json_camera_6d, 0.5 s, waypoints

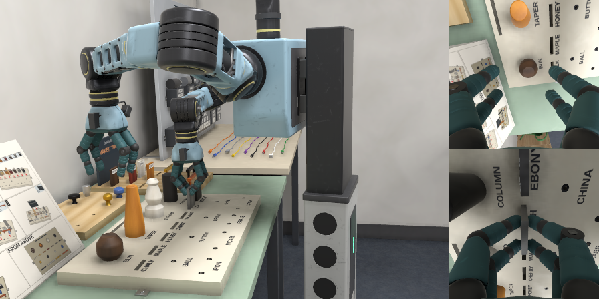R -96 110 1312, 6 98 18, 98 -2 -21, 3, tips 19 -9 130, 19 10 130, -19 10 130, -19 -9 130. L -245 39 1008, 4 98 20, 93 3 -37, 60, tips 18 38 131, 19 -38 131, -19 -38 131, -19 38 131. Base. Camera 1238, -4 -98 -19
{"right": {"position": [-0.096, 0.110, 1.312], "rotation": [0.203, -0.192, 0.960, 0.978, -0.018, -0.210], "gripper": 0.003, "thumb": [0.019, -0.009, 0.130], "index": [0.019, 0.010, 0.130], "middle": [-0.019, 0.010, 0.130], "ring": [-0.019, -0.009, 0.130]}, "left": {"position": [-0.245, 0.039, 1.008], "rotation": [0.364, -0.197, 0.910, 0.930, 0.034, -0.365], "gripper": 0.060, "thumb": [0.018, 0.038, 0.131], "index": [0.019, -0.038, 0.131], "middle": [-0.019, -0.038, 0.131], "ring": [-0.019, 0.038, 0.131]}, "base": [0.000, 0.000, 0.000]}

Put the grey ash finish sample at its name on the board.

{"right": {"position": [-0.097, 0.097, 1.310], "rotation": [0.203, -0.192, 0.960, 0.978, -0.017, -0.210], "gripper": 0.012, "thumb": [0.019, -0.014, 0.130], "index": [0.019, 0.014, 0.130], "middle": [-0.019, 0.015, 0.131], "ring": [-0.019, -0.015, 0.130]}, "left": {"position": [-0.245, 0.039, 1.008], "rotation": [0.365, -0.196, 0.910, 0.930, 0.034, -0.365], "gripper": 0.060, "thumb": [0.018, 0.038, 0.131], "index": [0.019, -0.039, 0.131], "middle": [-0.019, -0.038, 0.131], "ring": [-0.019, 0.038, 0.131]}, "base": [0.000, 0.000, 0.000]}
